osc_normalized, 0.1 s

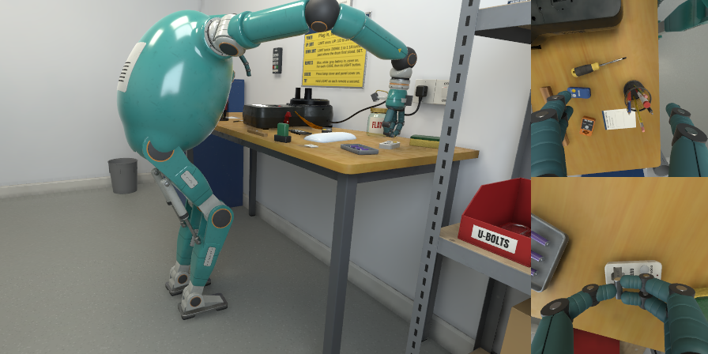R 476 -580 788, -3 5 -100, 93 37 -1, 4, tips 0 -12 129, 12 9 130, -12 9 130. L 334 295 989, 1 0 -100, -98 22 0, 126, tips 0 75 146, 12 -74 147, -12 -74 147. Base. Camera -420 -1333 936, 49 83 -26, 87 -50 3

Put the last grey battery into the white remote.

[-0.003, 0.016, -0.037, 0.014, 0.003, 0.000, 1.00, 0.000, 0.000, 0.000, 0.000, 0.000, 0.000, 0.000, 0.000, 0.000, 0.000, 0.000, 0.000, 0.000, 0.000, 0.000, -1.00, 0.000, 0.000, 0.000, 0.000, 0.000, 0.000, 0.000, 0.000, 0.000, 0.000, 0.000, 0.000]
